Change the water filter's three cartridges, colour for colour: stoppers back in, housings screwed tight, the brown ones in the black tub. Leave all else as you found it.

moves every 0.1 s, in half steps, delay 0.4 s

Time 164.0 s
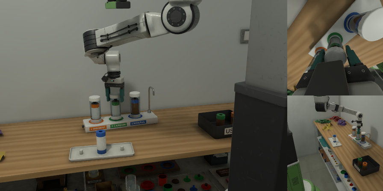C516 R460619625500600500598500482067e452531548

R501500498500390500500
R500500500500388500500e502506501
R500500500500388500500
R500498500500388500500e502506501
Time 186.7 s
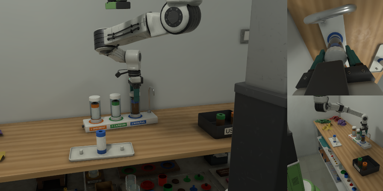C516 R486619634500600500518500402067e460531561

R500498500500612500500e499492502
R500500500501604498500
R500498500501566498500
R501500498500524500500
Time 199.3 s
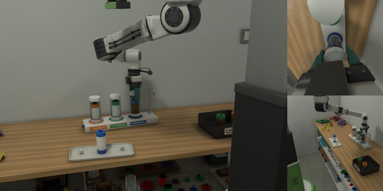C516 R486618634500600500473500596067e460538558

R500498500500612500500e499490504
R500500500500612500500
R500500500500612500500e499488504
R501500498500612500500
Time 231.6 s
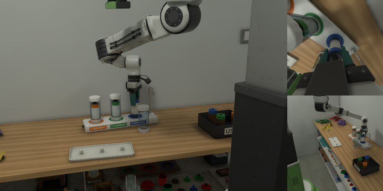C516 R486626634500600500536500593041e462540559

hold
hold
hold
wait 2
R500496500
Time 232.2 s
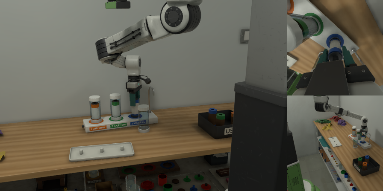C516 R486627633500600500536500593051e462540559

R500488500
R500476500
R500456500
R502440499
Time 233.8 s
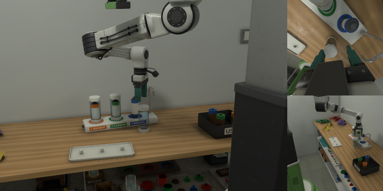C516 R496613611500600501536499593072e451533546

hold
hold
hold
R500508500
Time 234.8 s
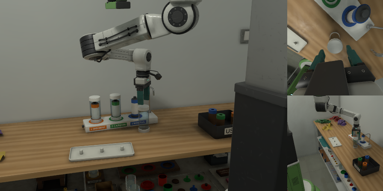C516 R498614605500600500536500593072e450535542

R500526500
hold
hold
hold
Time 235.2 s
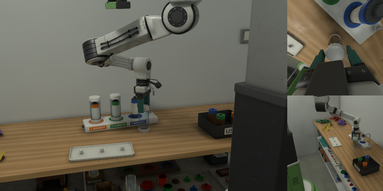C516 R498627605500600500536500593072e452541542

R500500500
hold
hold
R500500500
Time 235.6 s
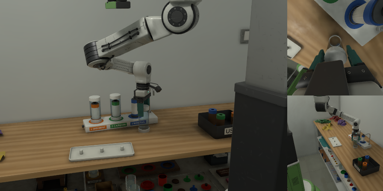C516 R498630605500600500536500593072e453543542

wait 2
R500498500500500500460
R500498500500500500460
R500500500500500500460
hold
R500500500500500500460
R500498500500500500460
R501498498500500500490
R501498498500500500490
R500498500500498500490
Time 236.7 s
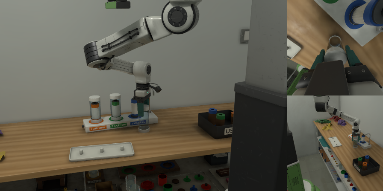C516 R498630605500600500536500593061e453543542

R500488500500492500500
R500474500500484500500
R500450500499472502500
R499426502499460502500e486472498
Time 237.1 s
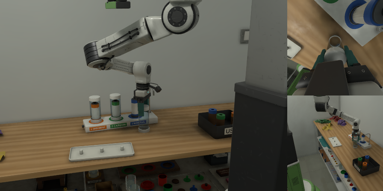C516 R498630605500600500536500593058e453543542

R496408505500454500500e484464497
R496398507500452500500e484458499
R494394513500450500500e488458505
R492396521500450500500e492458512
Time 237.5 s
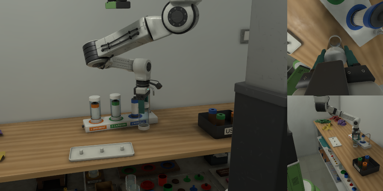C516 R498625605500600500525500597058e452541541

R488406534500450500500e496460520
R482420547500452500500e504464530
R473448563500452500500e510474536
R469474576500452500500
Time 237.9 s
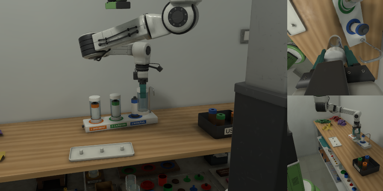C516 R497604607500600500489500599058e449533541

R467494578500452500500
R470500573500456500500
R476504553502468501500
R486502533502480501500
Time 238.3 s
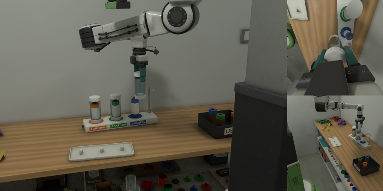C516 R493587617500600500454500589058e450526547

R494502515502490501500
R498500506
hold
hold
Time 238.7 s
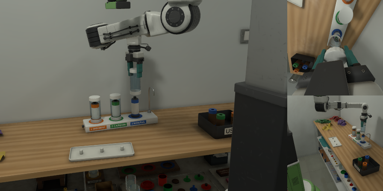C516 R487586631500600499431501572058e455526556

hold
R500512500e500500500
R500530500e502506501
R500556500
R501580498
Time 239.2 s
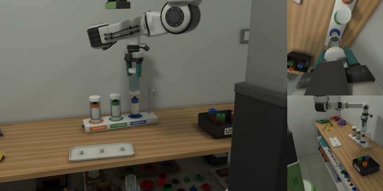C516 R486587634500600500426500567058e455526557

R501596498
R500598500e518548501
R500580500e516536503
R501556498e512526501
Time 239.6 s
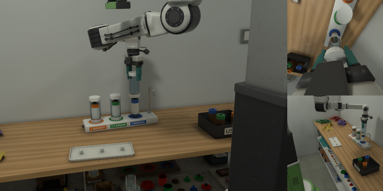C516 R486593634500600500426500568058e456528557

R500534500
R500520500500504500500
R500508500500522500500
R500504500500546500500
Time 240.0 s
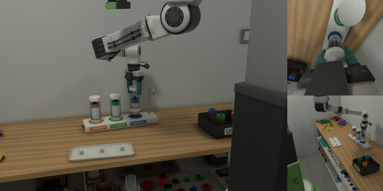C516 R486611634500600500426500568058e460538557

R500504500498576499500e499490504
R500504500498600499500
R498504499500610500500e498486508
R498504501500614500500
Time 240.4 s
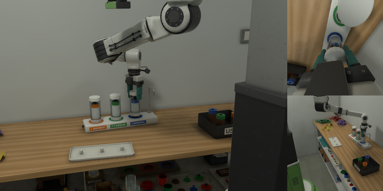C516 R486618634500600501431499572059e461541557

R498504501499614502500
R499504502499614502500e502488509
R499504502499614502500
R498504501499612502500e500486508
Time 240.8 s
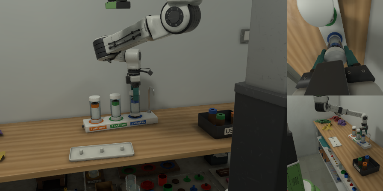C516 R486618634500600501489499599058e460538558

R498504501499612502500
R498504501499614502500e500488506
R499504502500614500500
R499504502502614501500e500490506
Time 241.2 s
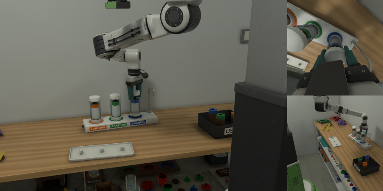C516 R486618634501600500566499575058e460536559

R499504502502614501500
R499502502502614501500
R499502502502614501500e501492504
R499502502502614501500
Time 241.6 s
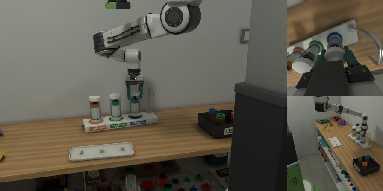C516 R486618634501600500600499502058e460534560

R499502502502614501500e500490506
R499500502502614501500
R499500502502614501500
R499500502502614501500e499492502
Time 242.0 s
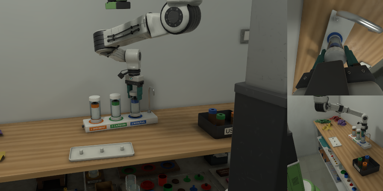C516 R486618633500600500569499428058e460532560

R499500502502612501500
R499500502502606501500
R499500502502568499500
hold
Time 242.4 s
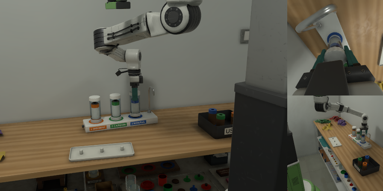C516 R486618633500600499504499400058e460531561

hold
hold
R499500502501500498510
R499500502501500498509e499494502
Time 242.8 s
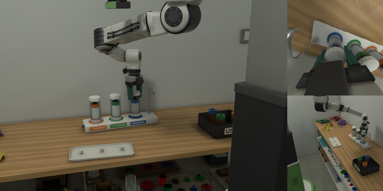C516 R486618633500600500431499427058e460530561

hold
hold
hold
hold
R501498498500476500500
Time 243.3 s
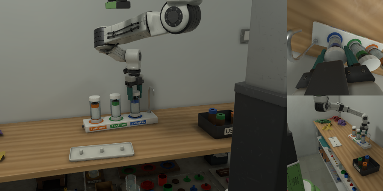C516 R486618633500600499430499429058e460529562

R501498498500432500500
R501498498500400500500e499504498
R500498500500390500500
R500500500499390502500
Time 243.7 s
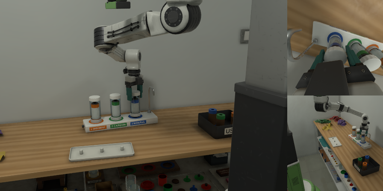C516 R486619634500600500430500429067e460529562

R500500500500390500500e501506498
R502498501500388500500
R500498500500388500500
R502500499500388500500e501506498
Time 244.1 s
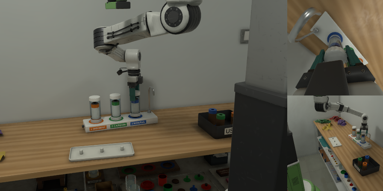C516 R486618634500600500486500401067e459530561

R501500498500390500500
R500498500500390500500e500504500
R500500500500388500500
R500500500500388500500
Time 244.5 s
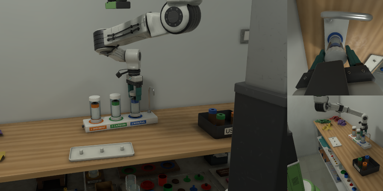C516 R486618634500600500562500422067e460532560

R500500500500388500500e502508499
R500500500498388499500
R500498500500390500500
R501500498500390500500e501510496
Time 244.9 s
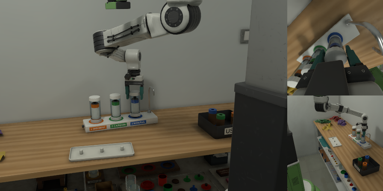C516 R486618634500600500600500492067e460533560

R500498500500388500500
R500500500500388500500e501508498
R501500498500390500500
R500498500500390500500
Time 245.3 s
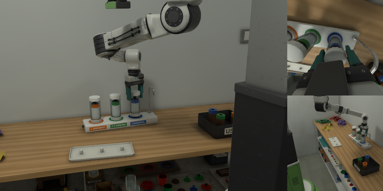C516 R486618634500600500580500560067e460536559

R500500500500388500500e503512497
R500500500500412500500
R500498500500456500500
hold
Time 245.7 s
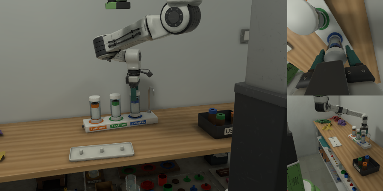C516 R486618634500600500501500600067e460538558

R500500500
hold
R501500498500502500460
R501500498500500500460
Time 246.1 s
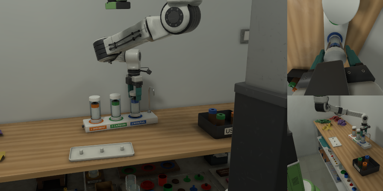C516 R486618634500600500444500583067e461540557

R500500500500500500460
R500498500500500500460
R500498500500500500460
R499498502500500500490
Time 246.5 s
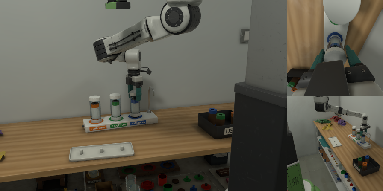C516 R486618634500600500444500583067e461540557

R499498502500524500490
R499498502500566500490e499488504
R500498500500596500500
R500498500500606500500e496484505
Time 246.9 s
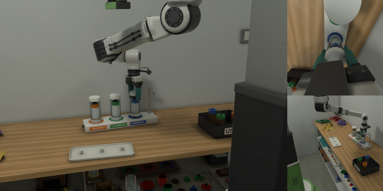C516 R486619633500600500444500583058e461540557

R500498500500608500500
R500498500500608500500e498486506
R500498500500608500500
R500498500500608500500e499488504
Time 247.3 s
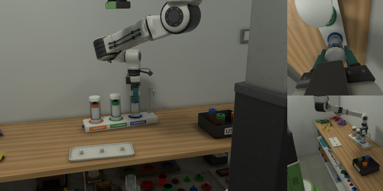C516 R486619633500600500491500600058e461539558

R500498500500608500500
R500498500500608500500e498490501
R500498500500608500500e497486503
R500498500501606498500
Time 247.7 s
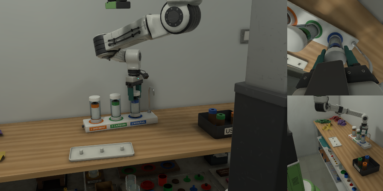C516 R486619634500600500565500576058e460536559

R500498500501606498500e499490504
R500498500501608498500
R500498500500608500500
R500498500500608500500e499492504
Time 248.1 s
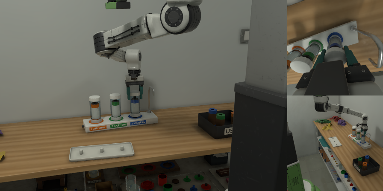C516 R486619634500600500600500507058e460534560

R500498500500608500500
R500498500500608500500e499490504
R498498499500606500500
R498498499500606500500
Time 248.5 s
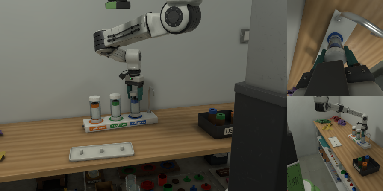C516 R486619634500600500576500434058e460533560

R498498499500608500500e501492504
R498498499500608500500
R499498502500608500500
R499498502500608500500e501492504
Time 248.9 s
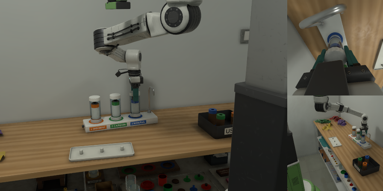C516 R486619634500600500516500401058e460531561

R499498502500584500500
R498498501500542500500
hold
hold
